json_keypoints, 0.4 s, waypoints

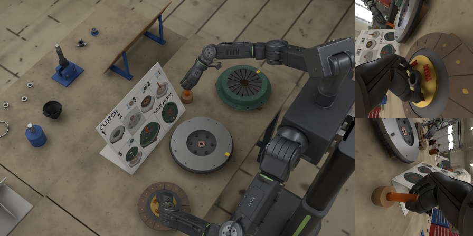R 645 -76 117, 47 12 -87, -26 97 0, 19, tips 13 22 104, 18 54 106, 3 53 105, -10 54 102, -23 55 92. L 412 447 43, 34 16 -93, -42 91 0, 19, tips 13 -17 90, 15 -61 91, 5 -37 61, -8 -34 54, -18 -33 49. Base. Camera -35 920 1752, 32 -42 -85, -82 -58 -2
{"right": {"points": [588.2, -91.3, 221.5, 649.7, -95.1, 116.7, 639.6, -57.6, 116.6], "thumb": [12.8, 22.2, 104.5], "index": [17.6, 53.8, 105.6], "middle": [3.4, 53.3, 105.2], "ring": [-10.5, 53.5, 102.4], "little": [-22.8, 54.8, 91.5]}, "left": {"points": [371.4, 428.0, 153.8, 404.0, 465.0, 42.7, 420.5, 429.5, 42.6], "thumb": [13.3, -17.1, 89.9], "index": [14.9, -60.8, 90.9], "middle": [5.3, -36.9, 60.6], "ring": [-8.4, -33.9, 53.8], "little": [-18.1, -32.8, 48.8]}, "base": [0.0, 0.0, 0.000]}

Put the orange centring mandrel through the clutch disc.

{"right": {"points": [588.3, -91.6, 220.9, 647.4, -87.2, 116.0, 641.7, -66.1, 116.0], "thumb": [14.2, 35.1, 100.9], "index": [17.2, 45.7, 103.5], "middle": [3.4, 50.0, 104.1], "ring": [-10.4, 47.5, 102.4], "little": [-22.8, 48.0, 91.5]}, "left": {"points": [370.5, 428.2, 152.9, 406.2, 458.3, 41.7, 416.3, 436.5, 41.7], "thumb": [16.7, -45.2, 78.1], "index": [19.3, -33.8, 75.0], "middle": [5.3, -36.9, 56.3], "ring": [-8.4, -33.9, 51.1], "little": [-17.2, -33.4, 45.9]}, "base": [0.0, -0.1, 0.000]}
